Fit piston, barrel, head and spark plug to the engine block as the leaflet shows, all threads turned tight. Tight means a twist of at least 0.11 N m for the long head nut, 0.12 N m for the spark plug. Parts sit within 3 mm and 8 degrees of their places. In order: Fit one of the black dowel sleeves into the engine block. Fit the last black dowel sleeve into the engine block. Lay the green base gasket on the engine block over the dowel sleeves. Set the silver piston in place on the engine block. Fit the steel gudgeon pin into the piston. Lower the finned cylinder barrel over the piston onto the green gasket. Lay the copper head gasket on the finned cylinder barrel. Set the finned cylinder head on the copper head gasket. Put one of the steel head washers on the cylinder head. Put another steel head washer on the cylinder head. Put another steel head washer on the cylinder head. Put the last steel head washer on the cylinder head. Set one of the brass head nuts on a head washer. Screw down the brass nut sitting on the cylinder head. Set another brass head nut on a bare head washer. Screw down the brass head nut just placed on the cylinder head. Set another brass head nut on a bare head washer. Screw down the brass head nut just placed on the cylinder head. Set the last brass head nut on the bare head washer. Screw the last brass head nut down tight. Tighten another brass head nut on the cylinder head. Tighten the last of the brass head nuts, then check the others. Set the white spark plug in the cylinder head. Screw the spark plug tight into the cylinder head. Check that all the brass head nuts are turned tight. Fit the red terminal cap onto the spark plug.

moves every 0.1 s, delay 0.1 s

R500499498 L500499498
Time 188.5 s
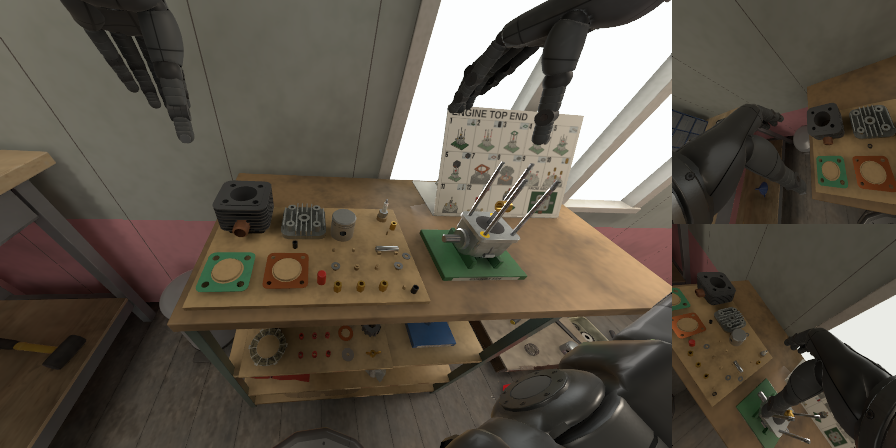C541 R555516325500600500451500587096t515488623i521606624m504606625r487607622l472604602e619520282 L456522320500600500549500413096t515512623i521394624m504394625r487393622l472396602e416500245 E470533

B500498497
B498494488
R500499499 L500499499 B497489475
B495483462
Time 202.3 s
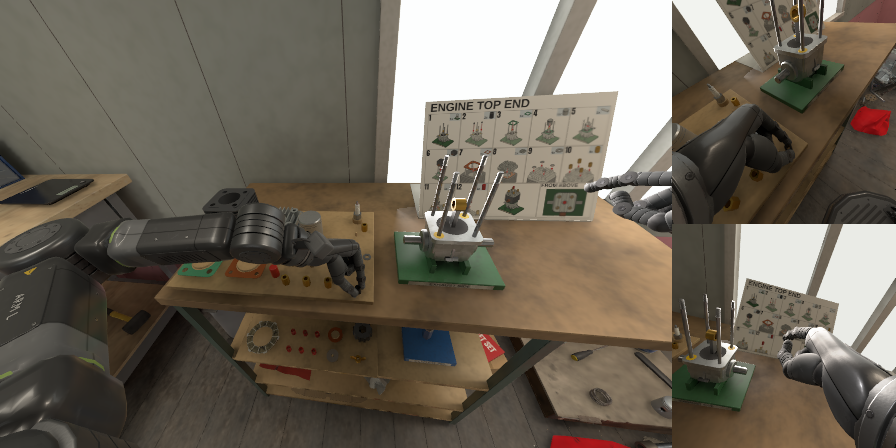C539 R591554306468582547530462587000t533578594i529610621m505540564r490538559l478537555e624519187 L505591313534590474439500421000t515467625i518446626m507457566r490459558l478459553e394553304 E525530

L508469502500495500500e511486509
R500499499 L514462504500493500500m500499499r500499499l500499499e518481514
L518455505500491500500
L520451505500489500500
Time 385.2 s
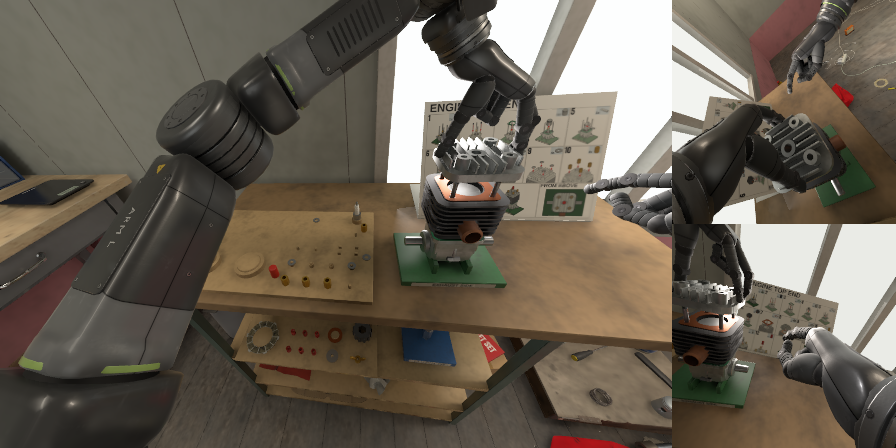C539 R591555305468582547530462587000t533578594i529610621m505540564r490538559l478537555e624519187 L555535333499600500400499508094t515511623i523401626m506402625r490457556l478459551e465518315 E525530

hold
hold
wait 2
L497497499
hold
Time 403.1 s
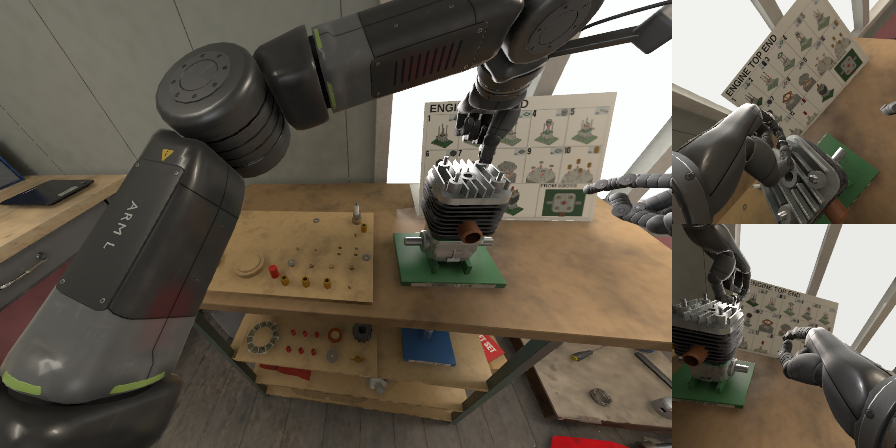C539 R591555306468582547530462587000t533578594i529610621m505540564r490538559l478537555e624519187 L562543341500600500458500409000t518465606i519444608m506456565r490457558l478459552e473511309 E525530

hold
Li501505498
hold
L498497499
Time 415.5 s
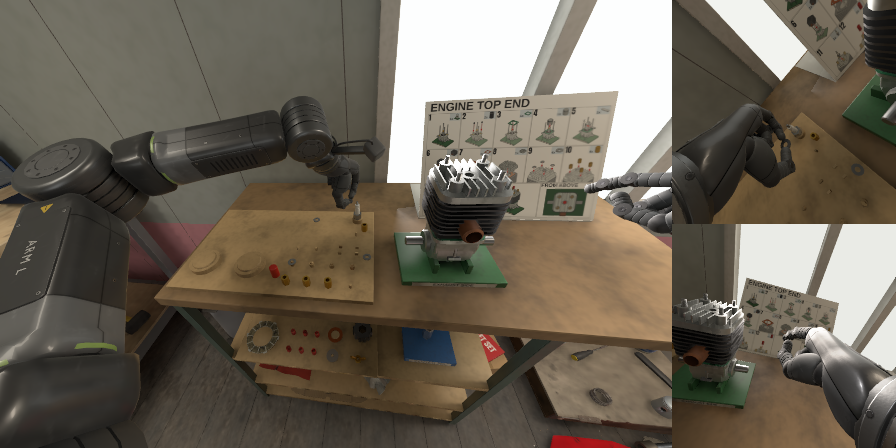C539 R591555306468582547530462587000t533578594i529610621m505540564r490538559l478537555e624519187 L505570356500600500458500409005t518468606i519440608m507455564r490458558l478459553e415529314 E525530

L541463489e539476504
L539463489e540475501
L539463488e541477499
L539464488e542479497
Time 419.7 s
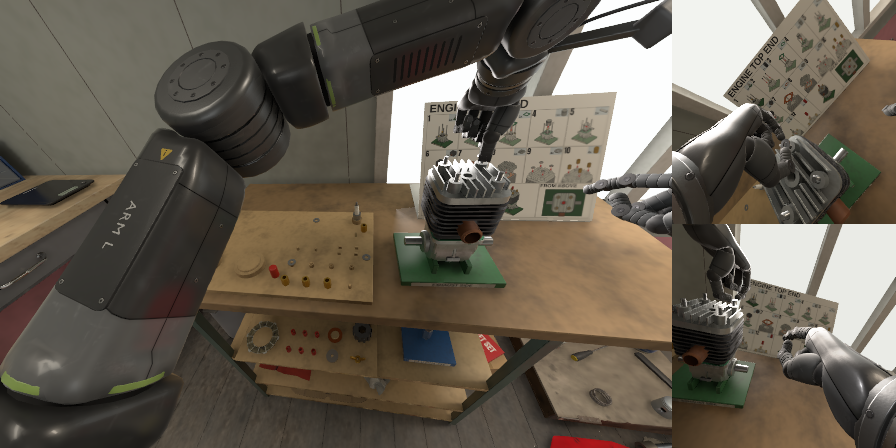C539 R591555306468582547530462587000t533578594i529610621m505540564r490538559l478537555e624519187 L562542341500600500458500409005t517468606i518440608m507456567r490458560l478459554e473510309 E525530

Lm500500498
Lt500498499i501504498m500500499
Lt500499499i500503498m500500501l500500501
Lr500500501
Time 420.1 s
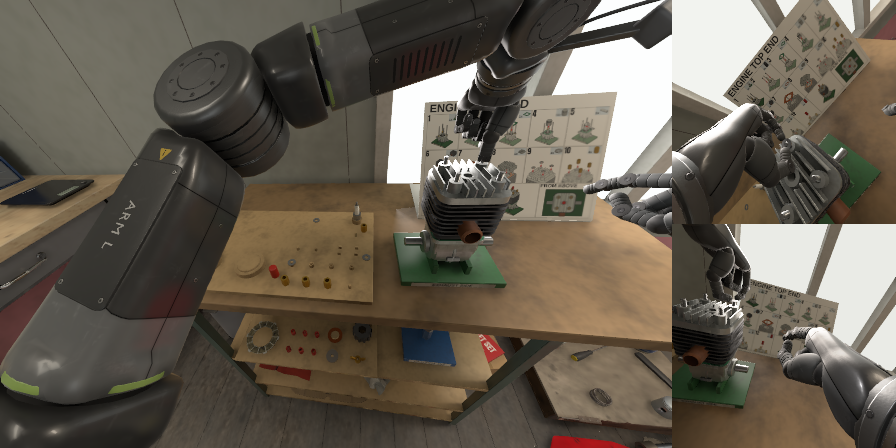C539 R591555306468582547530462587000t533578594i529610621m505540564r490538559l478537555e624519187 L561542341500600500458500409005t517468607i518440608m507455565r490458558l478459552e473510309 E525530

Lm500501502r500500502l501500502
hold
hold
L499501499
L499504499
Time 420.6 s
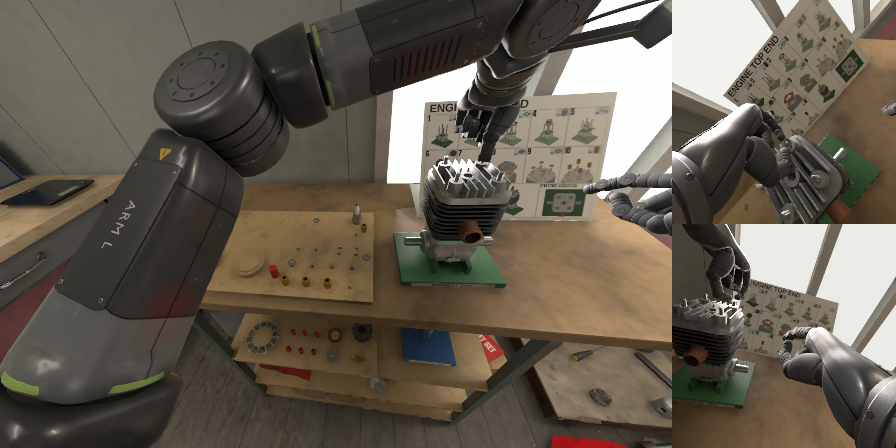C539 R591555306468582547530462587000t533578594i529610621m505540564r490538559l478537555e624519187 L562542341500600500458500409004t517468606i518440608m507456567r490458560l479459554e473510309 E525530

L499506499
L499505500
hold
L498500499
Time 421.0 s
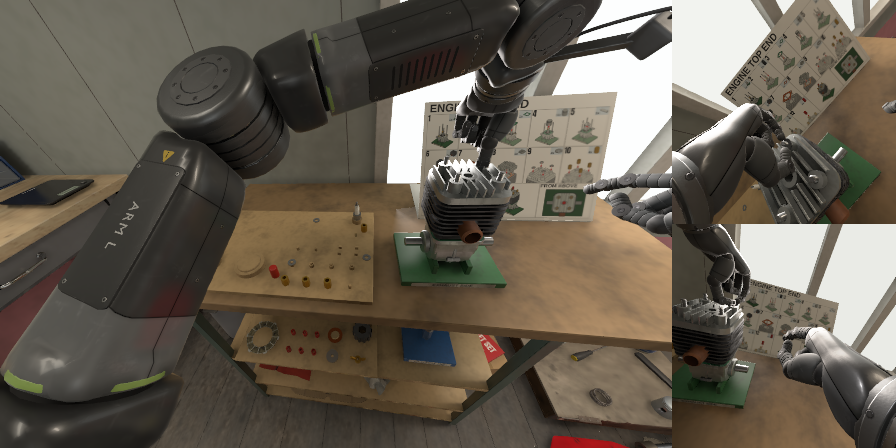C539 R591555306468582547530462587000t533578594i529610621m505540564r490538559l478537555e624519187 L562545341500600500458500409004t517468606i518440608m507456567r490458560l479459555e473511309 E525530

hold
hold
hold
Li500502500
Lt499500500i500501500
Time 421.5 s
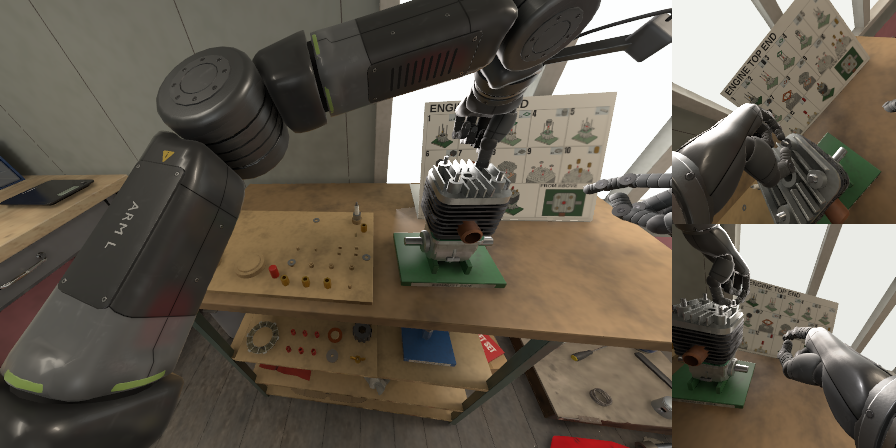C539 R591555306468582547530462587000t533578594i529610621m505540564r490538559l478537555e624519187 L561545341500600500458500409004t517468606i518440608m507456567r490458560l479459555e473511309 E525530

Lt500501500i500499500
Lt500502500i500498499
Lt501503500i500497500
Lt500507501i499492500m500500503r500500502l500500502
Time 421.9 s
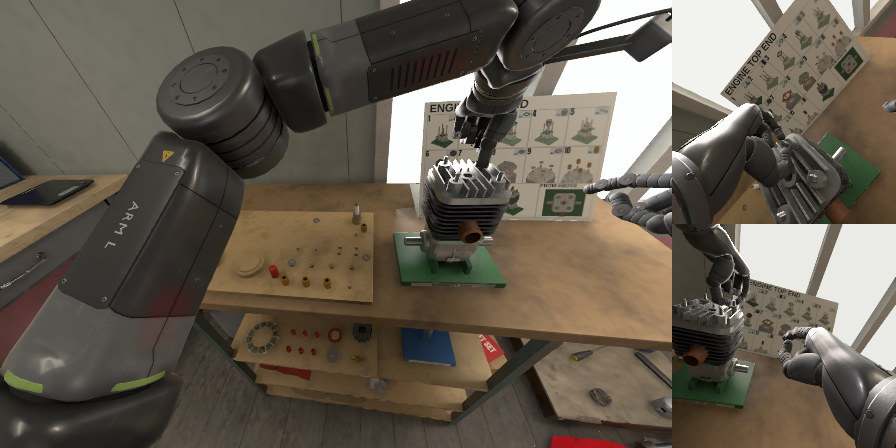C539 R591555306468582547530462587000t533578594i529610621m505540564r490538559l478537555e624519187 L561545341500600500458500409007t517469606i518439608m507456567r490458560l479459555e473511309 E525530

Lm500500505r500502503l500502503
Lt500504500i499495500m500500505r500502503
Lm500500504r500501503l500501503
hold
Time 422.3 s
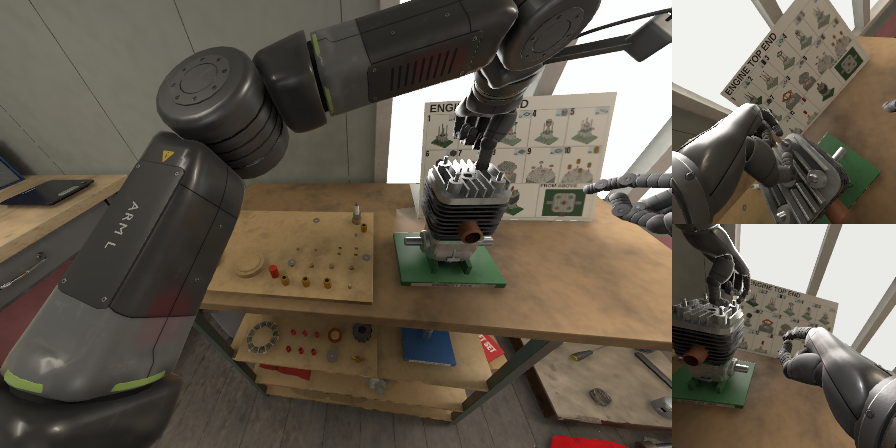C539 R591555306468582547530462587000t533578594i529610621m505540564r490538559l478537555e624519187 L561545341500600500458500409017t517476607i517431608m507457572r490460563l478461557e473511309 E525530

Lr500500502
hold
L498493500r500500501
L498481500
L489475503
L473481509e480492502
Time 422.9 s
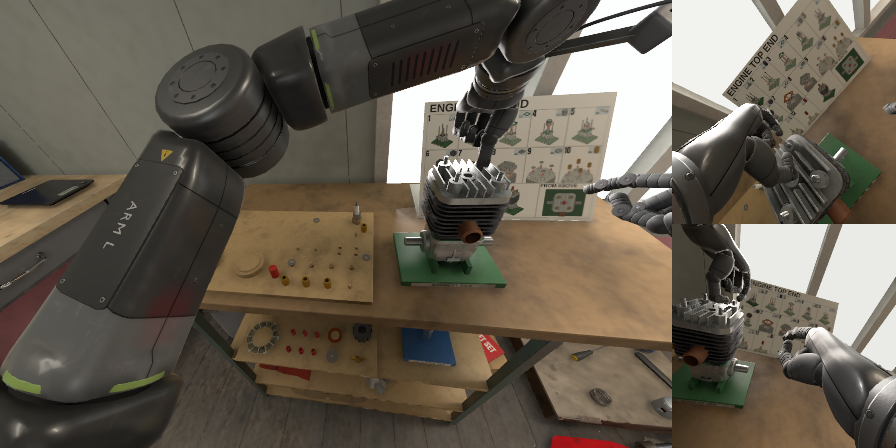C539 R591555306468582547530462587000t533578594i529610621m505540564r490538559l478537555e624519187 L561542341500600500458500409017t517476607i517431608m507457574r490460566l478461559e473510309 E525530

L457493516e463496509
L448504520
L448515520
L450524519
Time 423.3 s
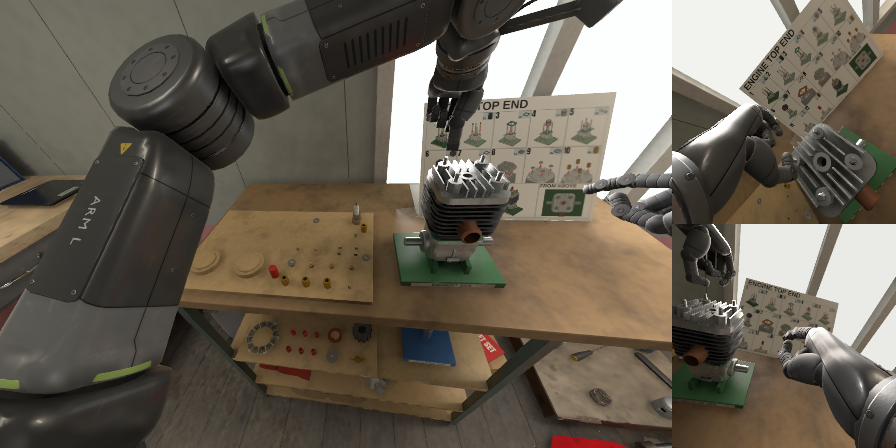C539 R591555306468582547530462587000t533578594i529610621m505540564r490538559l478537555e624519187 L547538347500600501458501409017t517476607i517431608m507457574r490460566l478461559e460509312 E525530

L454529517
L455532516e455518507
L454533517e456518504
L453533517
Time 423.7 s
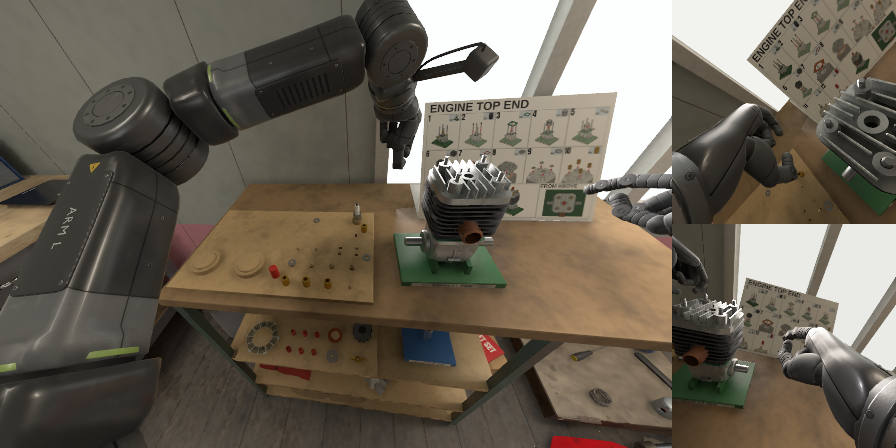C539 R591555306468582547530462587000t533578594i529610621m505540564r490538559l478537555e624519187 L527551355500600500458500409017t517476607i517431608m507457574r490460566l478461559e437518316 E525530

L454533517
L455532517
L455532518
L455532517e464521493
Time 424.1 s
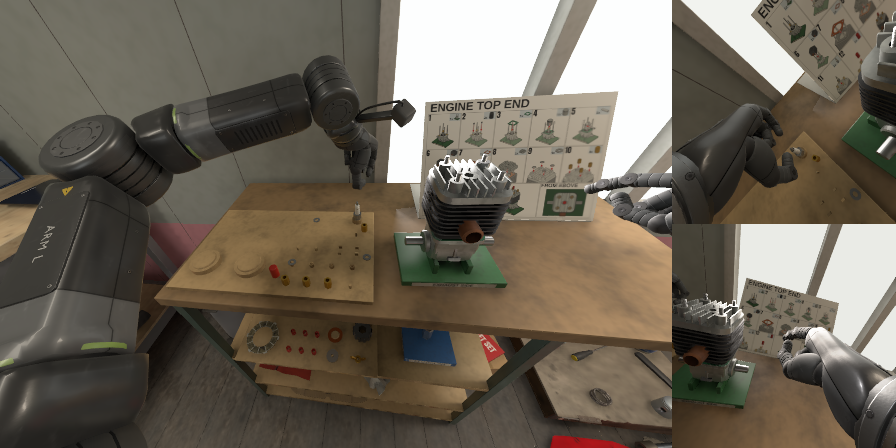C539 R591555305468582547530462587000t533578594i529610621m505540564r490538559l478537555e624519187 L508564362500600500458500409017t517476607i517431608m507457574r490460566l478461559e420528316 E525530

L455533517e466519491
L455532517e468519489
L455532517
L456532516
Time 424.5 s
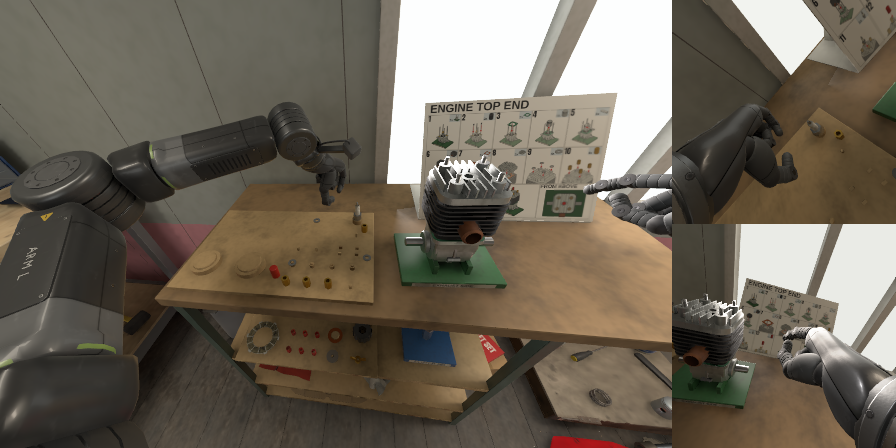C539 R592555306468582547530462587000t533578594i529610621m505540564r490538559l478537555e624519187 L491578369500600500458500409017t517476607i517431608m507457574r490460566l478461559e407536312 E525530

L462527514
L470521510
L481512506
L492505503
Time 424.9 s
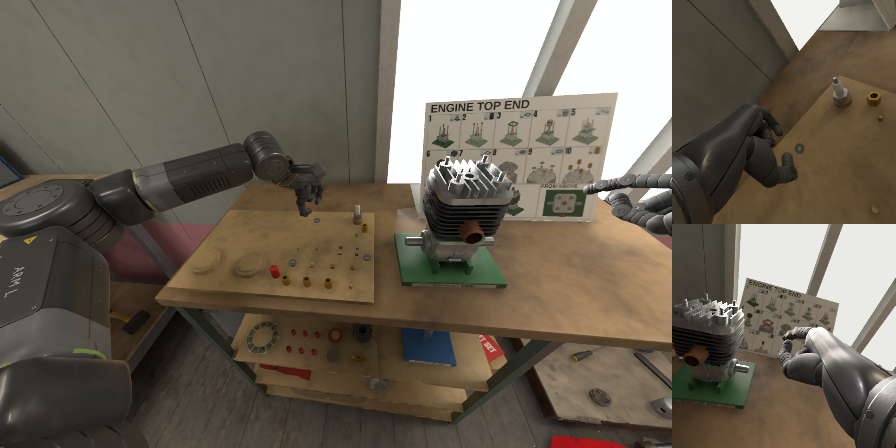C539 R592555306468582547530462587000t533578594i529610621m505540564r490538559l478537555e625519187 L478588374500600500458500409017t517476607i517431608m507457574r490460566l478461559e401541308 E525530

hold
hold
hold
hold
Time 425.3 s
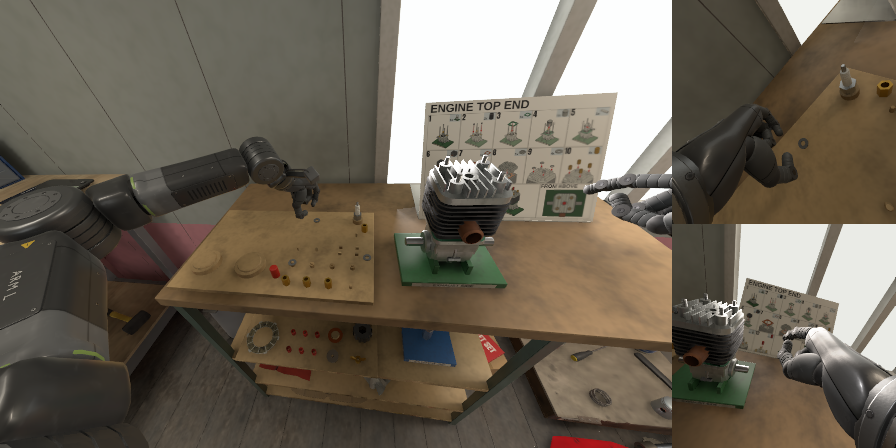C539 R592555306468582547530462587000t533578594i529610621m505540564r490538559l478537555e624519187 L476590375500600500458500409017t517476607i517431608m507457574r490460566l478461559e400542308 E525530

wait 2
L501498499
hold
L501498499
hold
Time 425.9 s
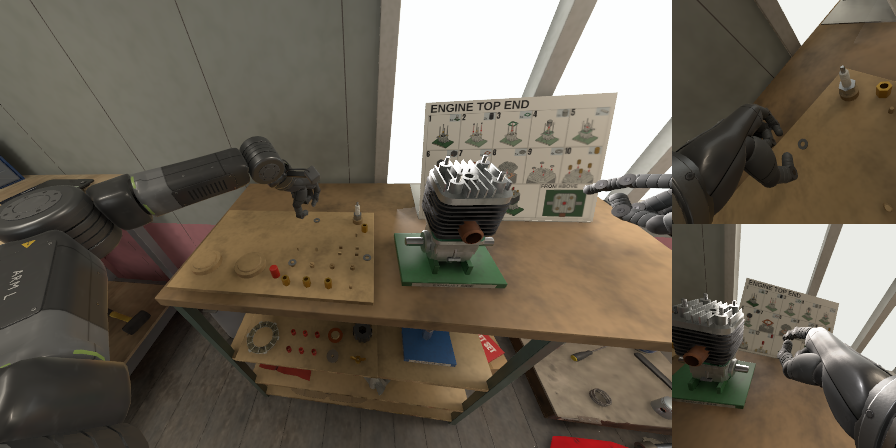C539 R592555306468582547530462587000t533578594i529610621m505540564r490538559l478537555e625519187 L476590375500600500458500409017t517476607i517431608m507457574r490460566l478461559e400542308 E525530

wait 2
L506508495
L511517492
L510522493e505503504
L505519496e504501503
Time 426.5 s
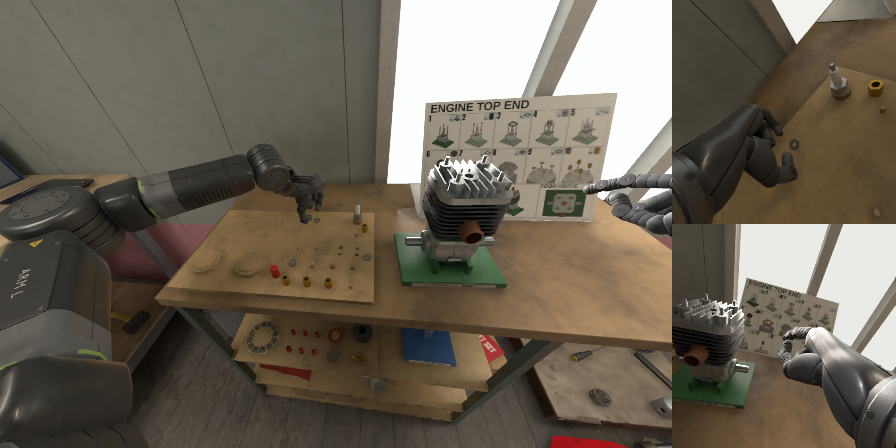C539 R592555306468582547530462587000t533578594i529610621m505540564r490538559l478537555e625519187 L479594374500600500458500409017t517476607i517431608m507457574r490460566l478461559e401543309 E525530

L501511498e501501501
hold
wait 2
Lt500495500i500505501
hold
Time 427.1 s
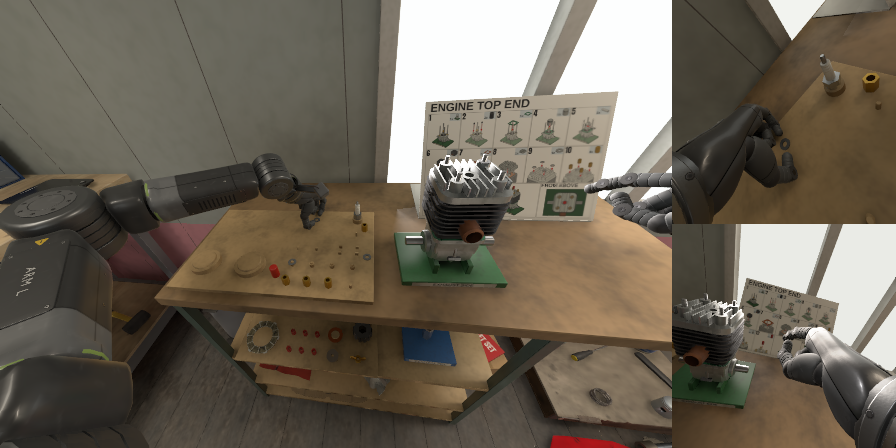C539 R591555306468582547530462587000t533578594i529610621m505540564r490538559l478537555e624519187 L480598373500600501458501409017t517476606i517431607m507457574r490460566l478461559e402543309 E525530

hold
Lt500498500i500505500
Lt500498500
Lt500498500i500505500
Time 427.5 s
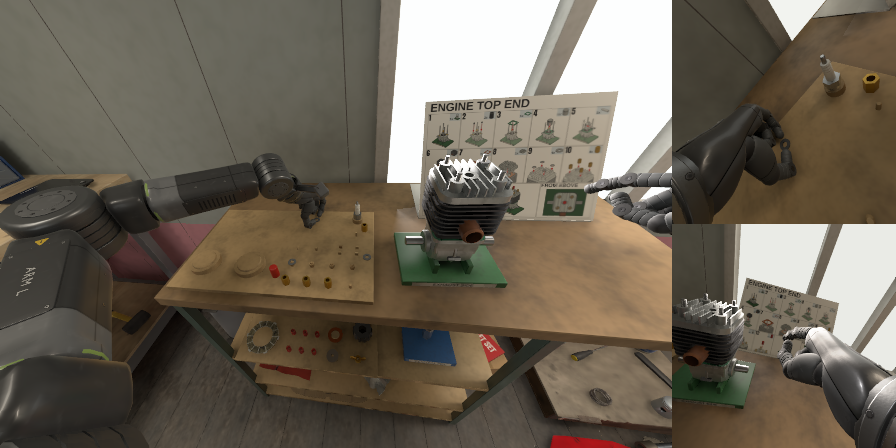C539 R591555306468582547530462587000t533578594i529610621m505540564r490538559l478537555e624519187 L480598373500600501458501409009t517471607i518437608m507457574r490460566l478461559e402543309 E525530

Lt500497500i500505500
L499501499t500497500
Lt500500499i500501500
Lt501498498i501503498m500500499r500500498l501500499
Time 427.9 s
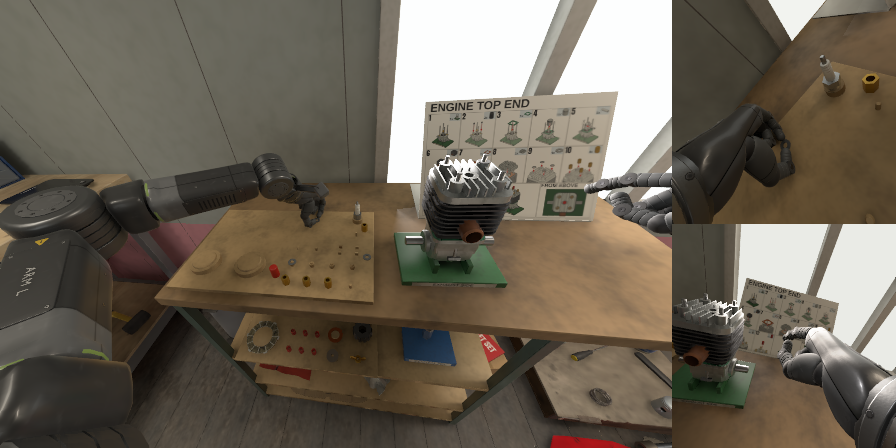C539 R591555306468582547530462587000t533578594i529610621m505540564r490538559l478537555e624519187 L480597373500600501458501409005t517469607i518441608m507457574r490460566l478461559e402543309 E525530

Lt501497498m500500497r500500497l501500497
Lt501496499i501504499r500500497
Lm500500497r500500497l501500497
Lm500500497r500500497
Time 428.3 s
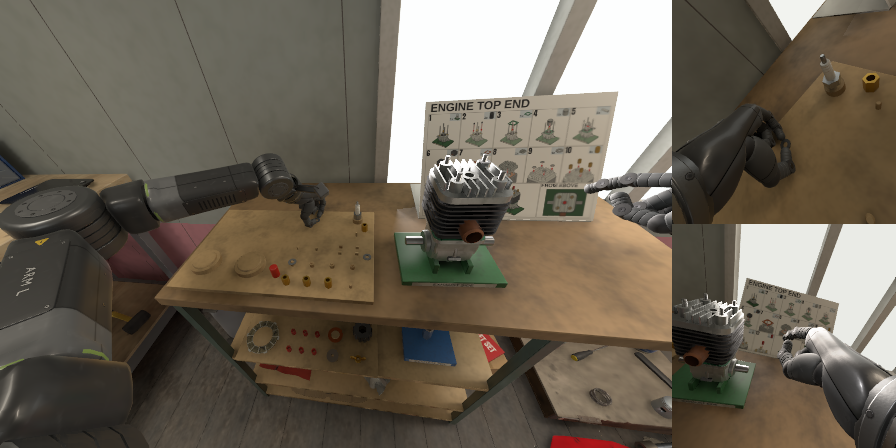C539 R592555306468582547530462587000t533578594i529610621m505540564r490538559l478537555e625519187 L480598373500600501458501409005t518468607i519440608m507457571r490460563l479461557e402543309 E525530

Lt500497498m500500497r500500497l500500498
L499501499
L499498499m500500497r500499498l500499498
L499493499
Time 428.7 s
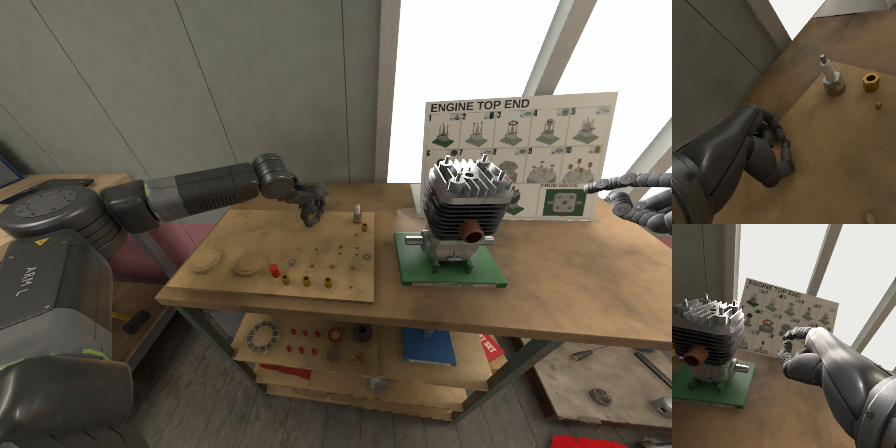C539 R592555306468582547530462587000t533578594i529610621m505540564r490538559l478537555e624519187 L480597373500600501458501409005t518468607i519440608m507457568r490460560l479461554e402543309 E525530

L499489499
L501484498i500505497m500499498r499499499l500499499
L509477494
L519470490t500498499r500499499
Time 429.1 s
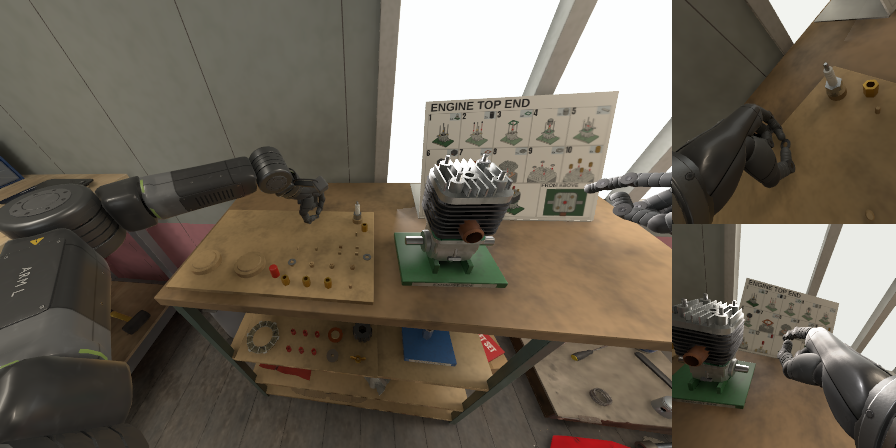C539 R591555305468582547530462587000t533578594i529610621m505540564r490538559l478537555e625519187 L481592372500600500458500409005t518468607i518440608m507456564r490459558l479459552e402541309 E525530

L530464486t500499499i501503498m500500501r500499500l500500501
L536460484m500500503r500500501
L539458482r500500502l500501502e527476509
L538458481e529473508
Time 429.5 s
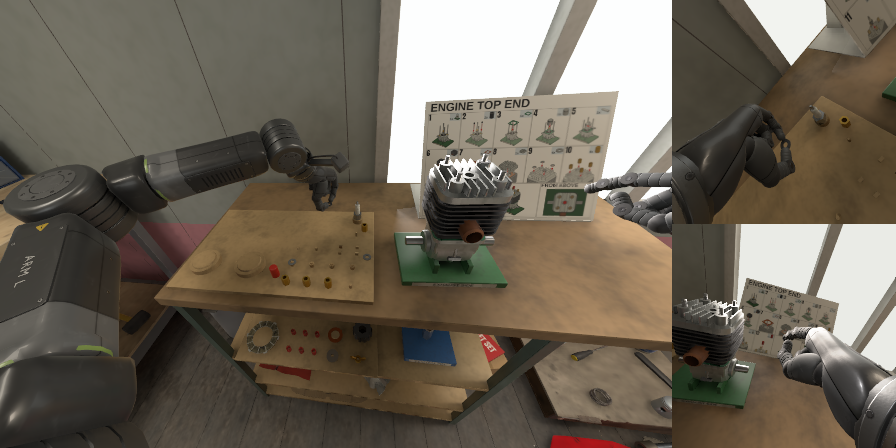C539 R591555306468582547530462587000t533578594i529610621m505540564r490538559l478537555e624519187 L494577367500600500458500409005t518468607i518440608m507456567r490459559l478459554e410534313 E525530

L538458481
L538458481
L539458482
L538459482
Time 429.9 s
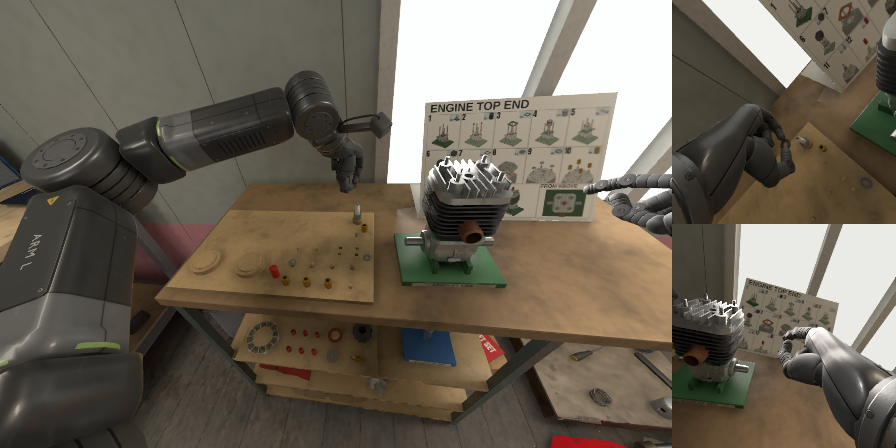C539 R591555306468582547530462587000t533578594i529610621m505540564r490538559l478537555e624519187 L507563360500600500458500409005t518468607i519440608m507455567r490458560l478460554e420527315 E525530

L538459482e536474499
L538458481
L539461481
L541466480
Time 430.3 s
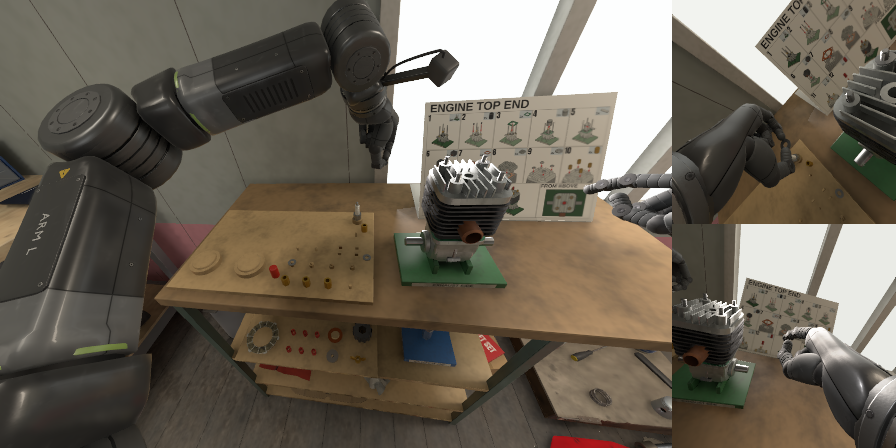C539 R591555306468582547530462587000t533578594i529610621m505540564r490538559l478537555e624519187 L525545352500600500458500409005t518468607i519440608m507455567r490458560l478460554e439514315 E525530

L544476479
L546486478e545486492
L538495482e536492493
L527498487e527495494
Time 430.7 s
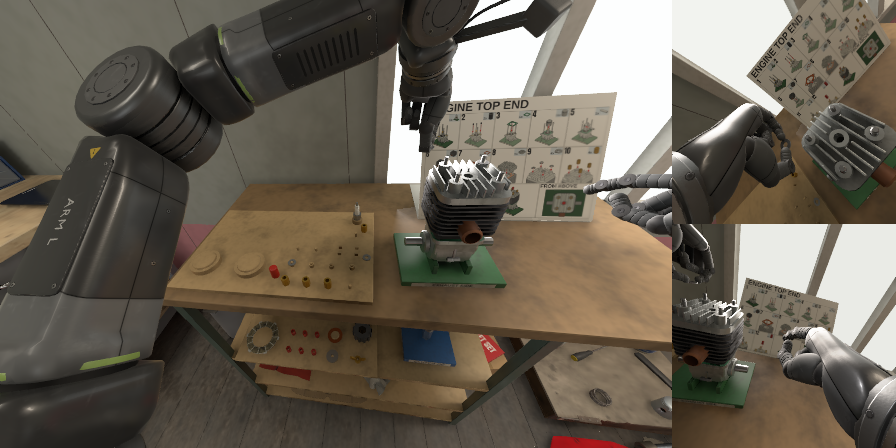C539 R591555306468582547530462587000t533578594i529610621m505540564r490538559l478537555e624519187 L541539345500600500458500409005t518468607i519440608m507455567r490458560l478460554e452510313 E525530

L513500493
hold
hold
hold
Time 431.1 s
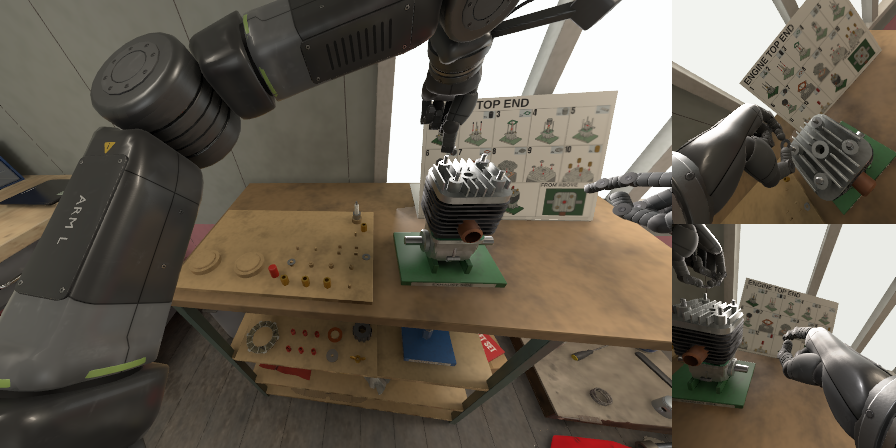C539 R591555305468582547530462587000t533578594i529610621m505540564r490538559l478537555e624519187 L547538342500600500458500409005t518468607i519440608m507455567r490458560l478460554e459508311 E525530

hold
L499499499
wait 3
L497499500
hold
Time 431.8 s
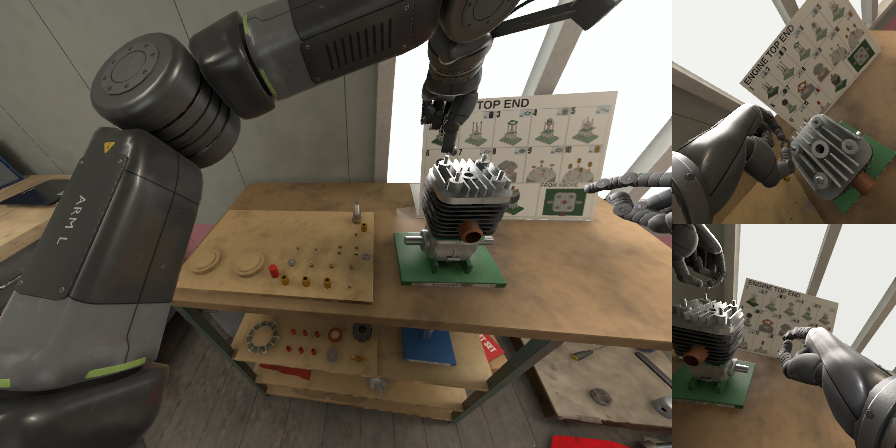C539 R591555305468582547530462587000t533578594i529610621m505540564r490538559l478537555e624519187 L547538342500600500458500409005t518468607i519440608m507455567r490458560l478460554e459508311 E525530

L497499500
hold
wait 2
L498504499
L498509498
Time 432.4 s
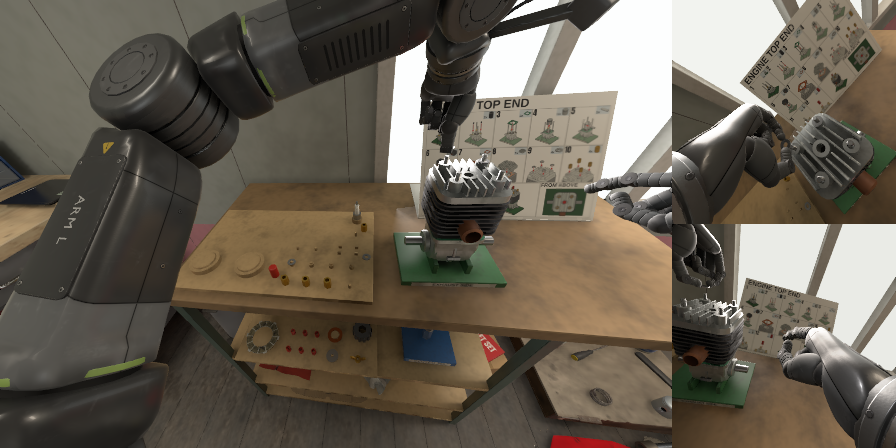C539 R591555305468582547530462587000t533578594i529610621m505540564r490538559l478537555e624519187 L546538343500600500458500409005t518468607i519440608m507455567r490458560l478460554e458508311 E525530

hold
L499502499
L499499500
hold
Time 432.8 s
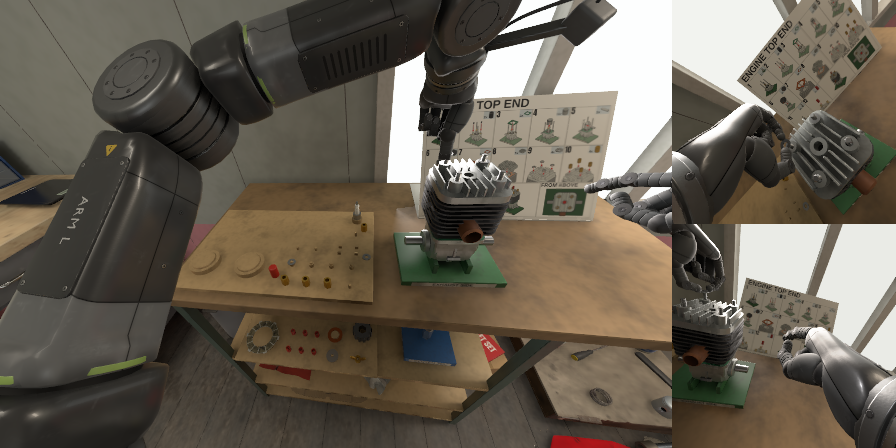C539 R591555305468582547530462587000t533578594i529610621m505540564r490538559l478537555e624519187 L546541342500600500458500409005t518468607i519440608m507455567r490458560l478460554e458509312 E525530

hold
L498500500
L498502500
L499503499
L499502499
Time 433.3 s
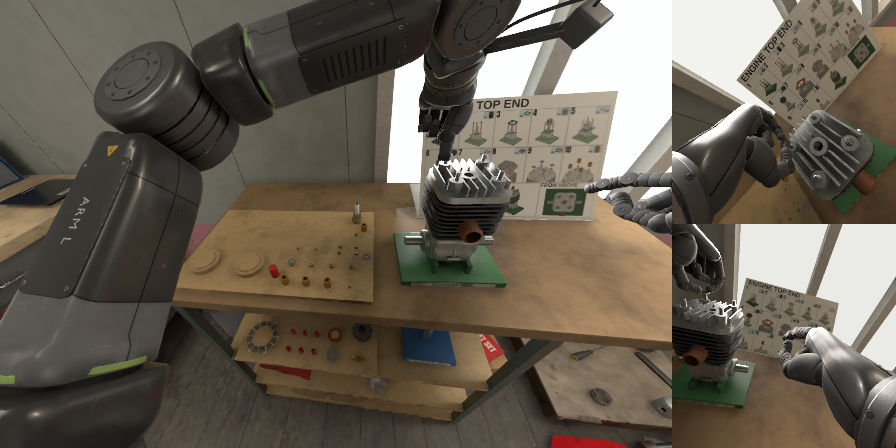C539 R591555305468582547530462587000t533578594i529610621m505540564r490538559l478537555e624519187 L546542342500600500458500409005t518468607i519440608m507455567r490458560l478460554e458509312 E525530

L499501499
hold
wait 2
L498501500
L498503500
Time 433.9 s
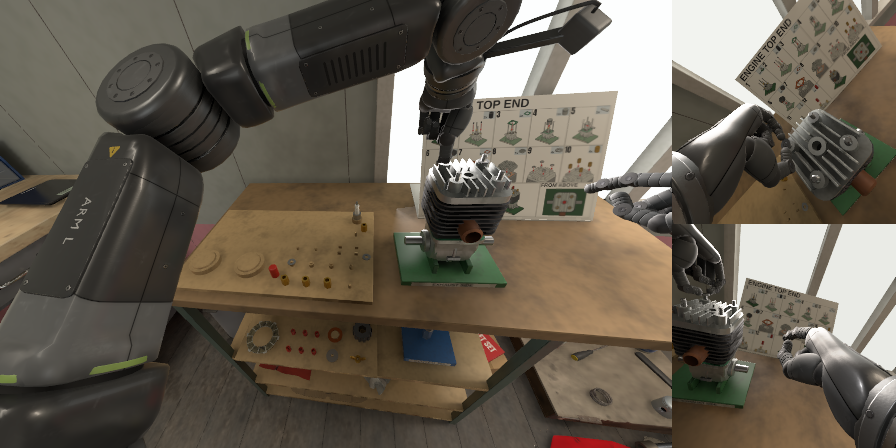C539 R591555305468582547530462587000t533578594i529610621m505540564r490538559l478537555e624519187 L546542342500600500458500409005t518468607i519440608m507455567r490458560l478460554e458510312 E525530

L498505500
L499505499
L499503499
hold
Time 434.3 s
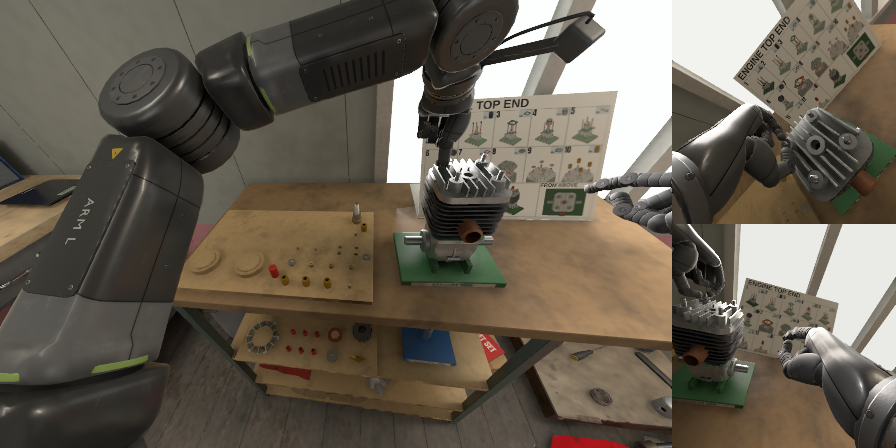C539 R591555305468582547530462587000t533578594i529610621m505540564r490538559l478537555e624519187 L546544342500600500458500409005t518468607i519440608m507455567r490458560l478460554e457511313 E525530

L498499500i500503499m500501501l501500500
hold
hold
Li501502499
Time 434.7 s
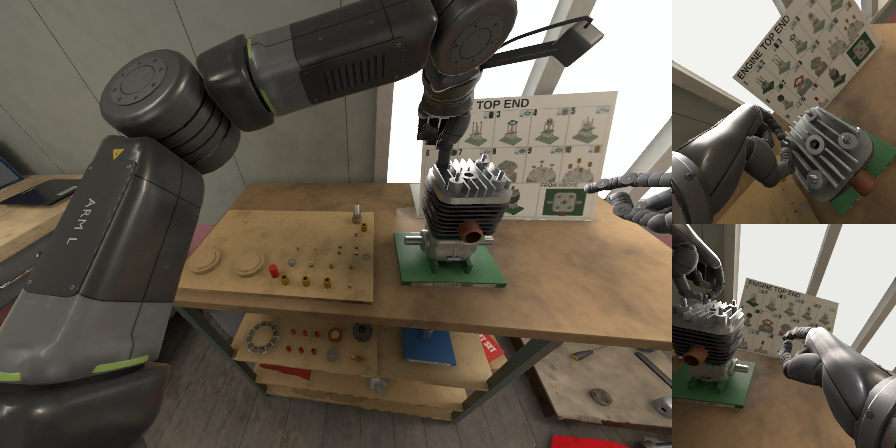C539 R591555305468582547530462587000t533578594i529610621m505540564r490538559l478537555e624519187 L546545342500600500458500409005t518468607i518440608m507456568r490458560l479460554e457511313 E525530

Lt500500501i501500500m500499499l499500500
Lt500501500i500499500
Lt500502500i499498500
Lt500504500i499495500m500500501r500500501l501500501
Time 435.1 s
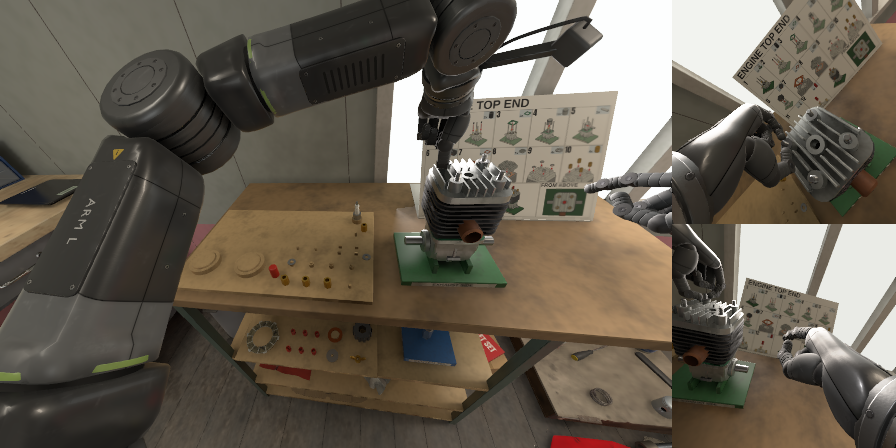C539 R591555305468582547530462587000t533578594i529610621m505540564r490538559l478537555e624519187 L546545342500600500458500409005t518468607i519440608m507456567r490458560l478460554e457511313 E525530

Lt499507500i499491500m500501504r500501503l501500502
Lm500501505r500502503
Lm500500505r500501503l500500502
Lr500500502
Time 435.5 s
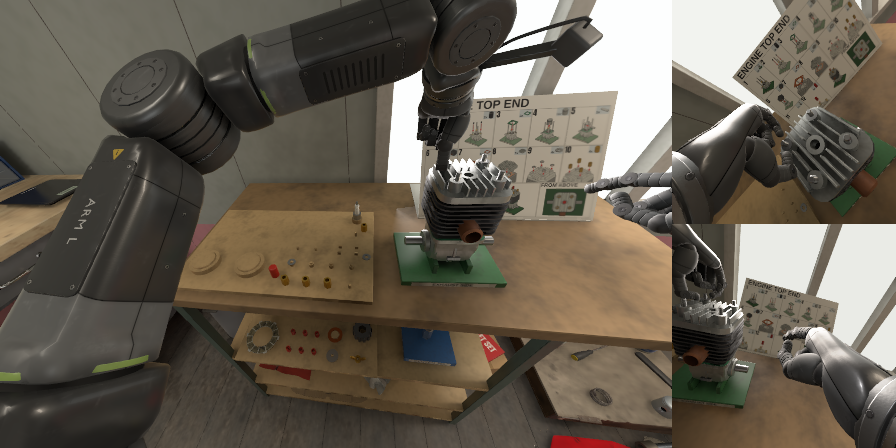C539 R591555305468582547530462587000t533578594i529610621m505540564r490538559l478537555e624519187 L546545342500600500458500409016t517475607i517432608m507457571r490460562l478460556e457511313 E525530

Lr500500502l500500502
Lr500500502
Lm500500501
L498492499
L497481499l501501501
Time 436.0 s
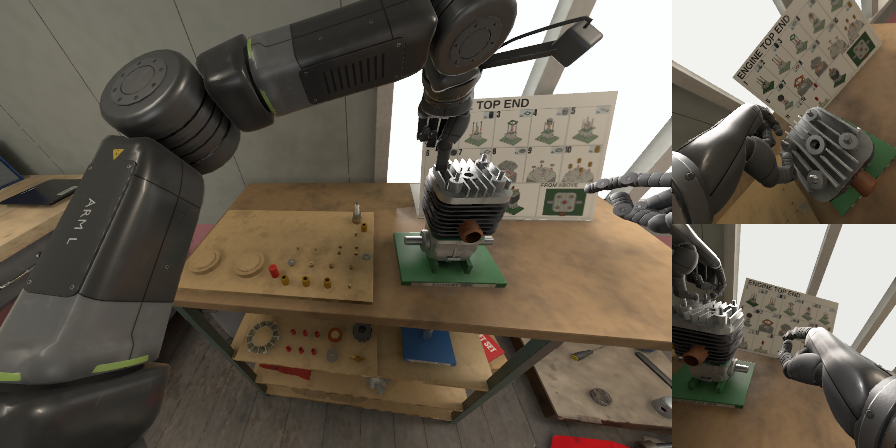C539 R591555305468582547530462587000t533578594i529610621m505540564r490538559l478537555e624519187 L546545342500600500458500409018t517476607i517431608m507456574r490460566l478460559e457511313 E525530

L489481497500499500500
L473496495500497500500e477496500
L458513494500495500500e462501503
L451522494500494500500e455506504
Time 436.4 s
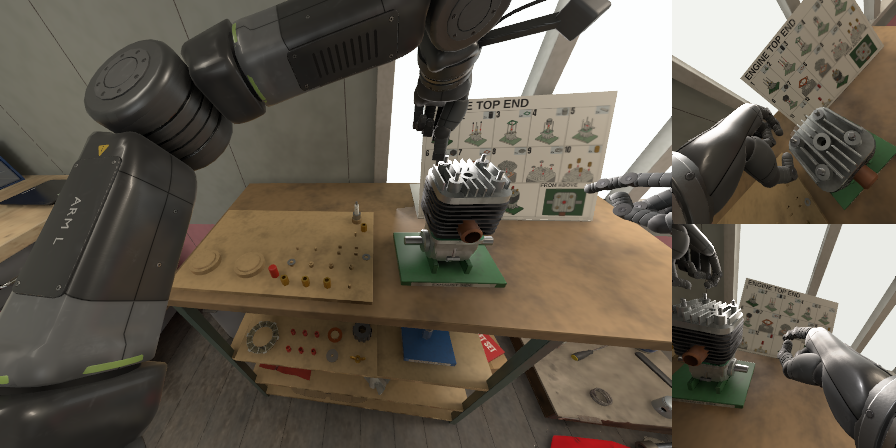C539 R591555306468582547530462587000t533578594i529610621m505540564r490538559l478537555e624519187 L539541341500600500461500408018t517476607i517431608m507456574r490460566l479461559e449509313 E525530

L450526493500493500500e455510503
L450528492499493500500e455512501
L453531492499494500500
L457536493500495500500
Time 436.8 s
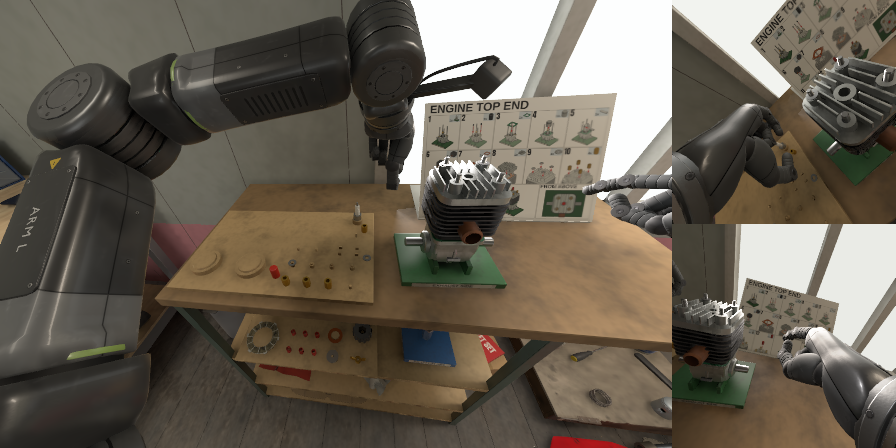C539 R592555306468582547530462587000t533578594i529610621m505540564r490538559l478537555e624519187 L520552339501600500469500405018t517476607i517431608m507456574r490460566l479461559e431514313 E525530

L465543495500496501500
L475549496500497501500
L486553498e489521505
L494553499e497521507
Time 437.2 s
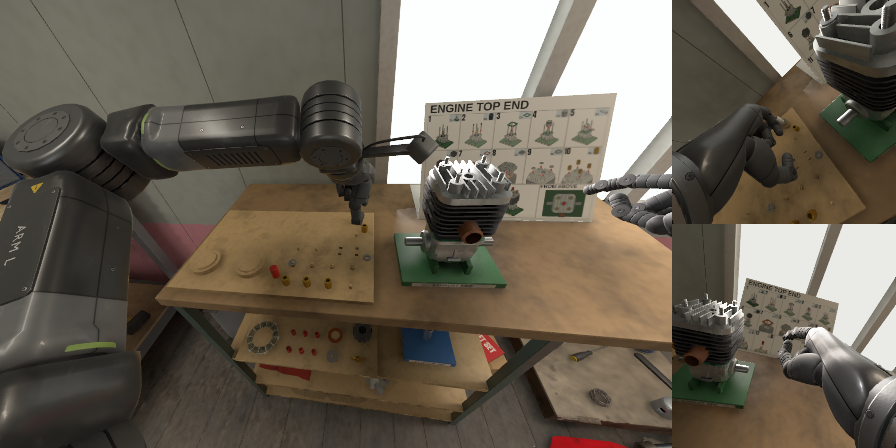C539 R592555306468582547530462587000t533578594i529610621m505540564r490538559l478537555e625519187 L509568337500600501474501403018t517476607i517430608m507456574r490460566l479461559e422521314 E525530

L499547499e501519508
L500536499e503514506
L499522499
L499510499
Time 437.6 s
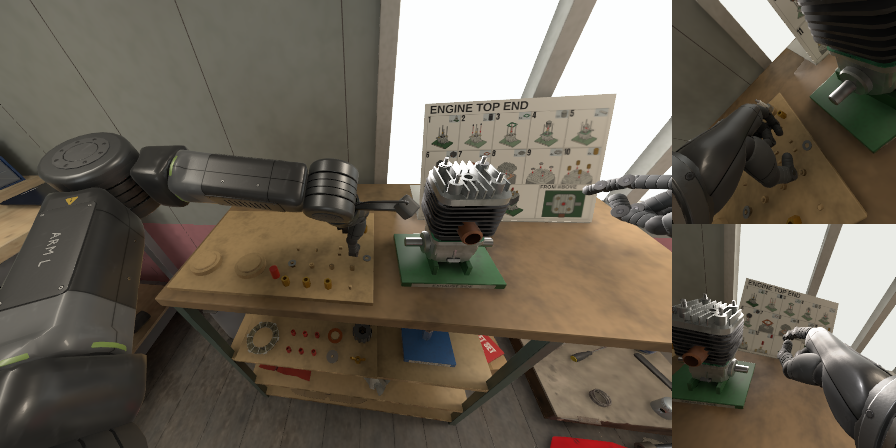C539 R591555306468582547530462587000t533578594i529610621m505540564r490538559l478537555e624519187 L507588337500600500474500403018t517476607i517430608m507456574r490460566l479461559e422529317 E525530

hold
hold
hold
hold
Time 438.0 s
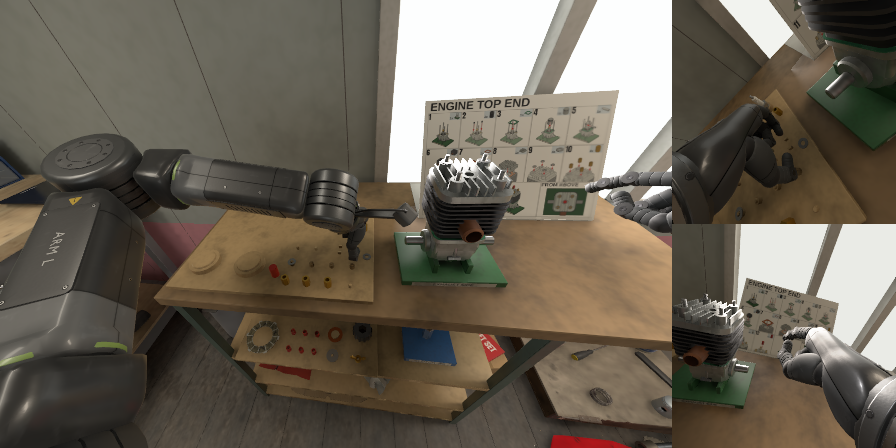C539 R591555305468582547530462587000t533578594i529610621m505540564r490538559l478537555e624519187 L507589336500600500474500403018t517476607i517431608m507456574r490460566l479461559e422529317 E525530

hold
hold
L500499500
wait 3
L504505498
L509510497
L510514496
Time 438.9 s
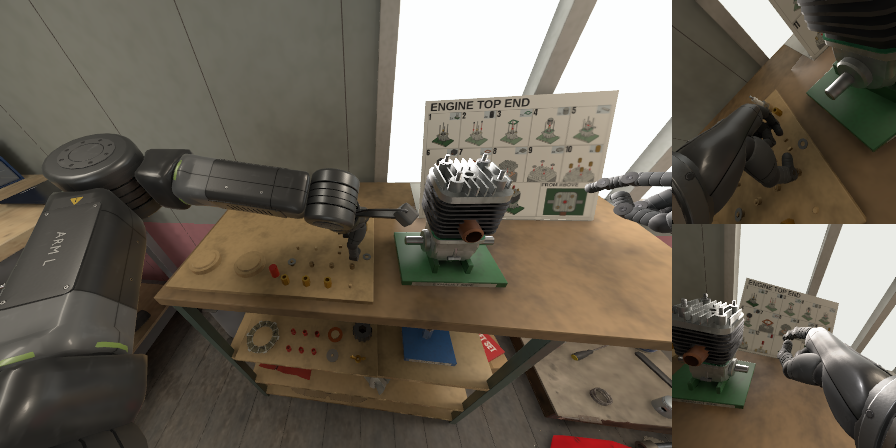C539 R591555305468582547530462587000t533578594i529610621m505540564r490538559l478537555e624519187 L508590336500600500474500403018t517476607i517430608m507456574r490460566l479461559e423529317 E525530

L508514497
L504514498
L501512498
L499507499
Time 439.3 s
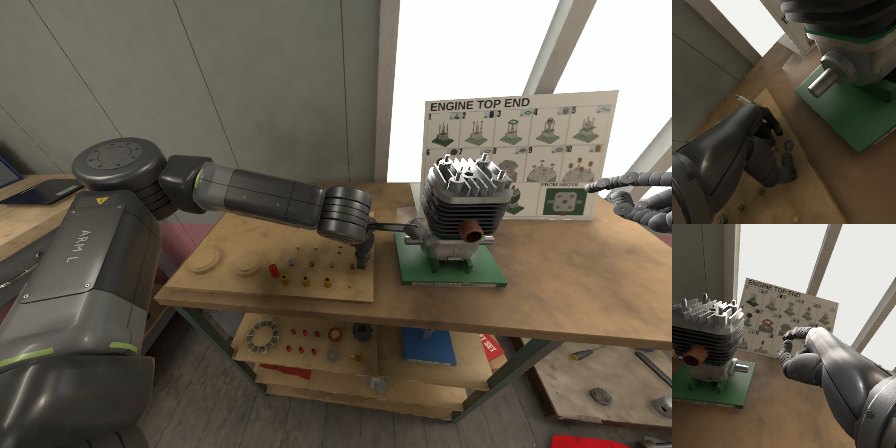C539 R591555305468582547530462587000t533578594i529610621m505540564r490538559l478537555e624519187 L511596335500600500474500403018t517476607i517430608m507456574r490460566l479461559e427532319 E525530

L499502499
hold
hold
Lt501495500i500505501
hold
